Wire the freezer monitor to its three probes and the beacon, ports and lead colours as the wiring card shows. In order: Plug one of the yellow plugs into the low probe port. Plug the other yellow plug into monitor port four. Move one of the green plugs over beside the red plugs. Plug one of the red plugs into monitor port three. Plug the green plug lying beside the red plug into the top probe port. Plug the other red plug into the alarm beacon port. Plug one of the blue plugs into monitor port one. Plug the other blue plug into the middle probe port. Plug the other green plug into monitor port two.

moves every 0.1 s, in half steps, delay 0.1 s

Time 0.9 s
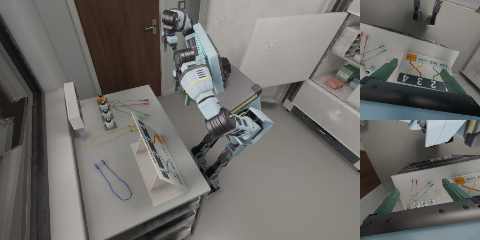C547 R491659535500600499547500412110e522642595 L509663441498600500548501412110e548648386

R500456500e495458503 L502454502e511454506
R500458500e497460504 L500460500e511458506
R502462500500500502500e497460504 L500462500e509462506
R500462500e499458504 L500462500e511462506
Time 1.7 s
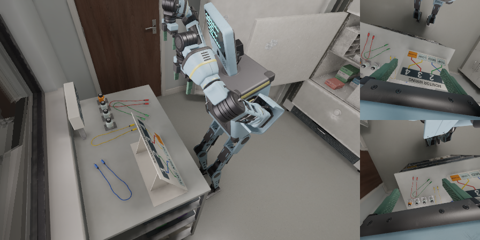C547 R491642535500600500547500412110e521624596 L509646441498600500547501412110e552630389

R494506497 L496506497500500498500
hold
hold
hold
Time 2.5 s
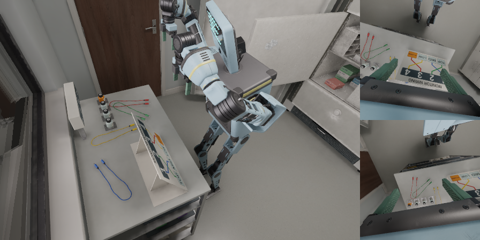C547 R490643534501600500547499412110e520622596 L508647441499600501547501412110e552629389

E404585
E415575
L500500500 E445549
hold
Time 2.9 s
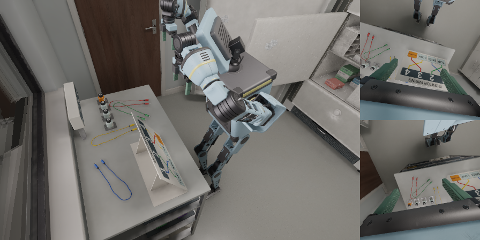C547 R490643534501600500547499412110e520622596 L508647441499600501547501412110e552629389

hold
hold
hold
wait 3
B500497503
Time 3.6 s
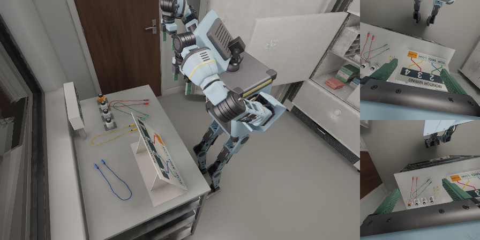C547 R490643534501600500547499412110e520622596 L508647441499600501547501412110e552629389

B500493509
B499488516
B499482522
B499477528
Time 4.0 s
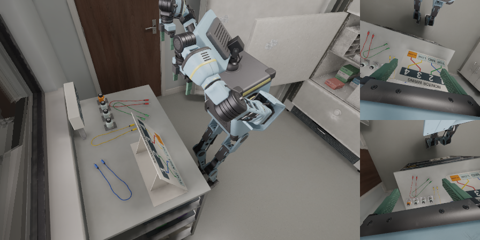C547 R487643534501600500550500413110e516622597 L508648441499600501550501414110e554629391

B499474533
B499471537
R500500500 B499468541
B499466544
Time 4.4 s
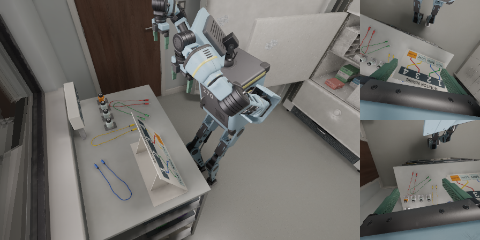C547 R477643534501600500558500419110e501622599 L508647444499600501559501419110e558629398

B500464545
B500464546
B499464546
B499465545
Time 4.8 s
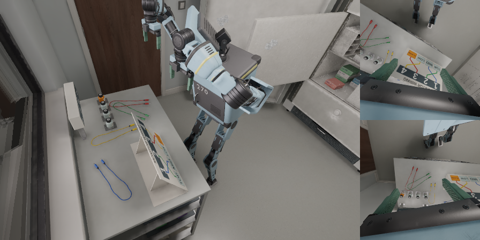C547 R464643532501600500569499428110e479622600 L507647447499600500570501429110e564629408

B499466543
B499469540
B499472536
B500475531
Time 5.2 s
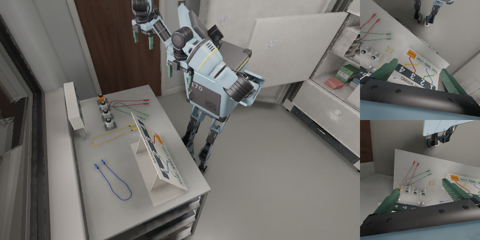C547 R453643529501600500578499437110e458622598 L507647450499600500579501438110e567629419

B500479526
B499484520
B499489514
B500494508
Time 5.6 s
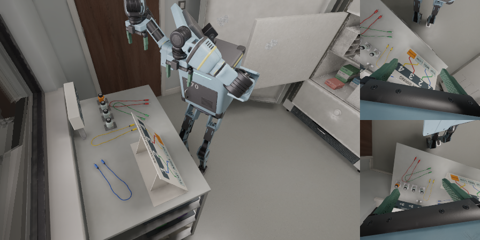C547 R446643527501600500582499443110e445622595 L505647452499600500583501444110e569629426

hold
hold
hold
hold
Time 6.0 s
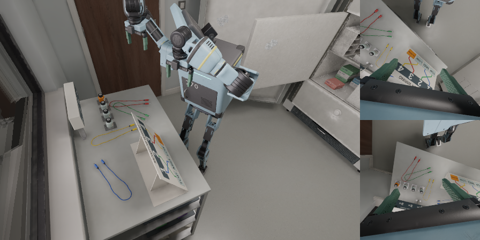C547 R446643526501600500583499444110e443622594 L506647452499600500583501445110e569629427

hold
hold
hold
hold
hold
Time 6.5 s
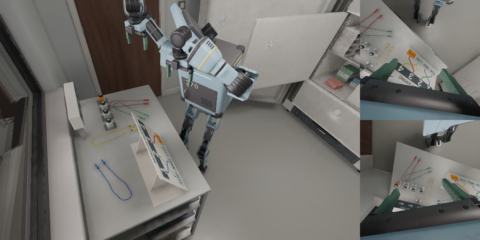C547 R446643526501600500583499444110e443622594 L506647452499600500583501445110e569629427

R496500501498504500500
R491502505498510498500
R487504508497516495500
R482506509497522495500
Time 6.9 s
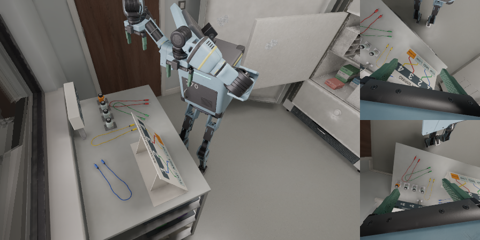C547 R444643527502600499580498440110e442623595 L506647452499600500583501445110e569629427

R478508511497526495500
R476510513495530493500
R474512514493536491500e497522522
R469514516494542489500e496524524
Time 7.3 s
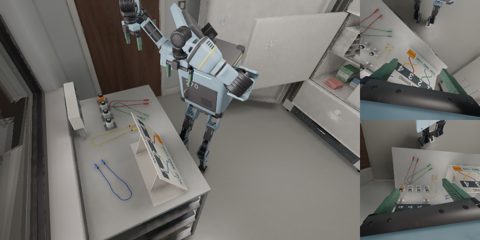C547 R440645529505600495568493427110e441627598 L506647452499600500583501445110e569629427

R465518517494544485500e493530521
R463524517496548483500
R461528516496552483500
R461530514497554481500
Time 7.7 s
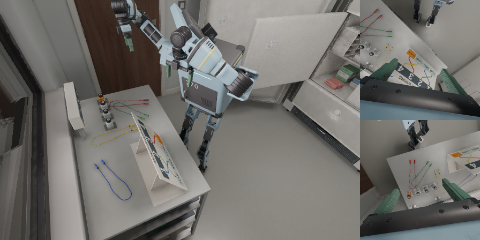C547 R432650532514598487533483407110e439634603 L506648452499600500583501445110e569629427

R462536512499554478500
R460542510502556474500e485548516
R463548506502558472500e486550514
R465552503504558470500e483556507
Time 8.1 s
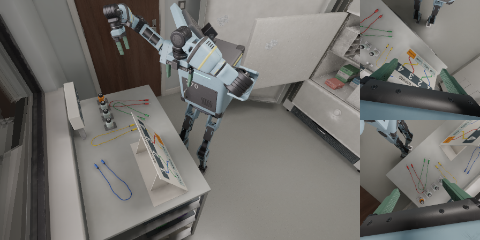C547 R423658535525595479488481402110e435645607 L506647452499600500583501445110e569629427

R466556497509558469500e480558501
R469560489513558468500e479558495
R474562482515556466500e479554491
R480566475518554464500e476556482
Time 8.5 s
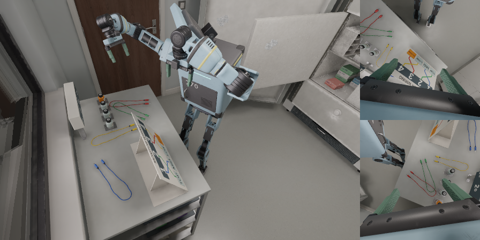C547 R417671533536589473445497417110e431657608 L506647452499600500583501445110e569629427

R484564469521552467500e475556476
R500500500500500500500e500500500 L500500500
hold
hold
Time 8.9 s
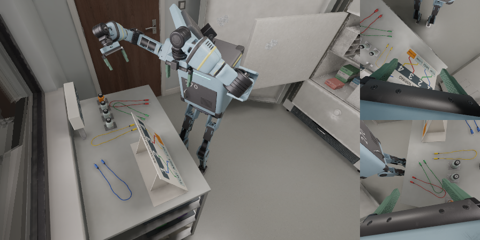C547 R414676531541586471432508427110e428665605 L505647452499600500583501445110e569629427

hold
hold
R498502498500500500460 L498502498
R503510490500500500460e500496500 L509508491498500502500e517496496
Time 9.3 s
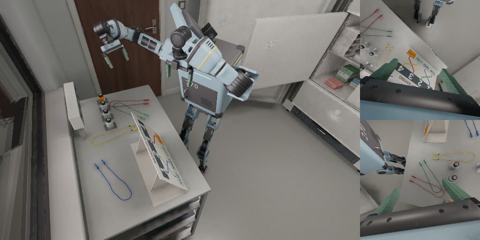C547 R415677531541586471433507426110e429663606 L505647452499600500583501445110e569629427

R508524477500500500460e495504493 L519520481e538490488
R513544457e481536479 L531534466495500503500e564490481
R513562439e468582457 L542550452493500505500e582490478
R517576428502502498460e464598442 L552562439491500507500e590508467
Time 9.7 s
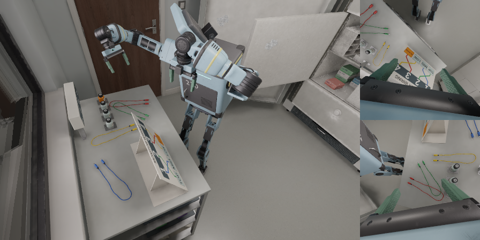C547 R417684524541587471433507426099e427666604 L511653446497600497583501445110e577627425

R520578422504504499460 L559564434489500508500e591528461
R519578426511514496460 L563570431489500508500e589546459
R518572436519524493469 L563574429489500506500e587552463
R514560448528534490500e486538443 L563572431489500506500e587552473
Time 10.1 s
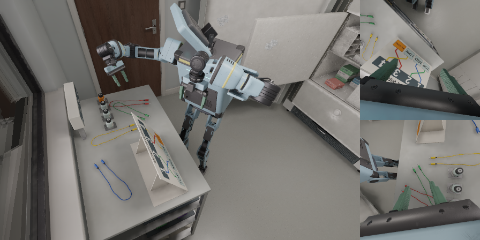C547 R421701508541587474428514432041e420686590 L524669432491599489583501445110e597633417

R511548457536544487500e488518448 L561566432489500508500e590550481
R510548463543550486500e488510448 L561572432489500506500e587558487
R510542463542550488500e489506450 L561570430489500506500e588558495
R510544463542552492500e491504450 L561570430489500508500e589562501
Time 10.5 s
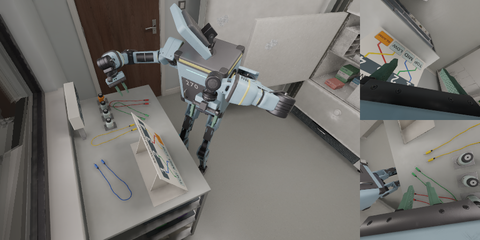C547 R424712498542590485413535466032e418691578 L537684417486597480583501445110e616645412

R512544463543552494500e493502450 L561570432489500508500e586568509
R512542463543552496500e496500449 L561570432489500508500e584562517
R510544463543552498500e496498447 L559570432489500506500
R509546465543552498500e498498447 L556566438489500506500
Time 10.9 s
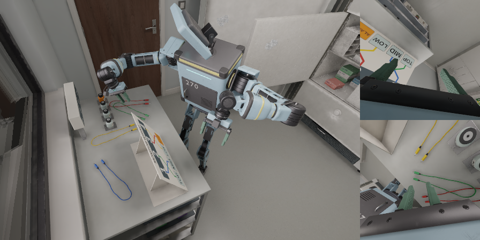C547 R426721490542591499410541515032e416692566 L551700401480594472583501445110e636659414

R509542465542552500500e498496445 L549556445489500506500
R510542463542552504500e503500442 L537540459491500505500
R510544463542550506500e503498440 L524528473495500503500
R509542465541548508500e507496440 L510512485
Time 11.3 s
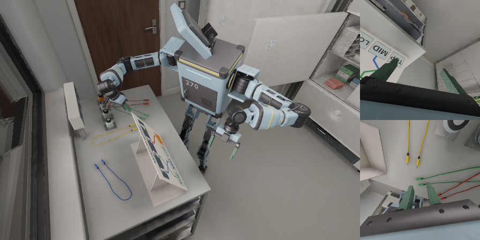C547 R428731482542590512425527560032e416692554 L561711391477591465583500444110e649667420

R509548469539546510500 L503506494
R506548473529536510500
R505550483521526507500
R503540490512514504500
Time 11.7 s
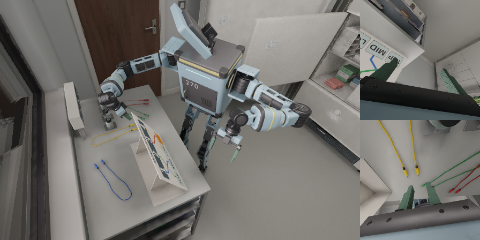C547 R430741476541589523446504584032e418693541 L562712389476591465583500444110e650668421

R501530496504506501500
R500518500
hold
hold
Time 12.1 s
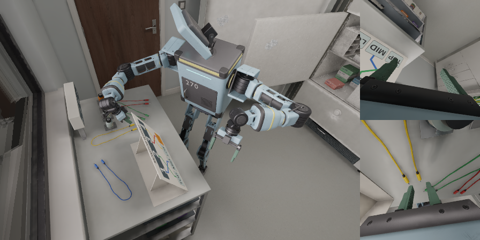C547 R430747475541588524450500587032e419696539 L562712389476591465583500444110e650668421

R508512503500498502500
R515526506500494502500
R519540509500492500500
R519548509500494500500
